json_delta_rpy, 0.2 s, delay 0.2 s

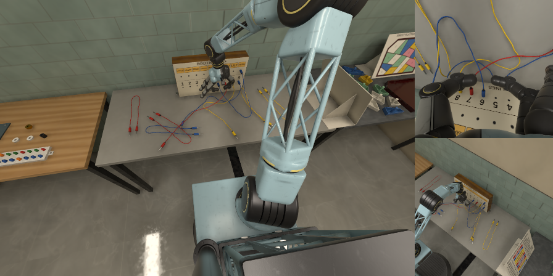R 733 1 155, 9 -19 -98, 2 98 -19, 26, tips 0 -26 158, 30 125 157, 0 24 160, -30 125 157. Base. Camera 8 194 781, 52 -8 -85, -14 -99 0

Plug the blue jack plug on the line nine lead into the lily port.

{"arm": {"position": {"x": -30.9, "y": 47.0, "z": -11.7}, "rotation": {"roll": 1.5, "pitch": 0.5, "yaw": -3.0}}}
